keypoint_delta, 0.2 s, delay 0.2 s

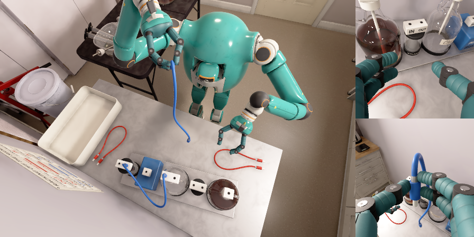R -55 370 345, 34 37 -87, -93 1 -36, 8, tips 0 -13 145, 12 11 146, -12 13 147. L 140 760 207, -53 58 -62, -79 -7 60, 45, tips 0 32 146, 12 -30 147, -12 -31 146. Base. Camera 1006, -9 90 42, 100 10 0

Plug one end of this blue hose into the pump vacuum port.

R500500500492500497508499503t500521490i500485493m500483493 L503543510458448524445452498t500500500i500500500m500500500
